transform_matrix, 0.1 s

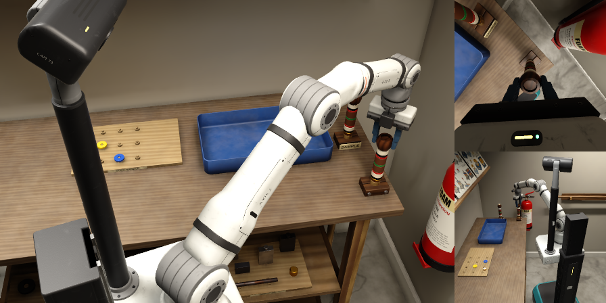R 690 273 188, 0 0 -100, 60 -80 0, 43. Base. Camera -71 -582 1138, 25 69 -68, 93 -36 -2
matrix: 0.803 0.596 0.000 0.690 0.596 -0.803 -0.002 0.273 -0.001 0.001 -1.000 0.188; gripper: 0.043
base: 0.000 0.000 0.000

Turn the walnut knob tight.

matrix: 0.803 0.596 -0.001 0.689 0.596 -0.803 -0.002 0.274 -0.002 0.001 -1.000 0.188; gripper: 0.058
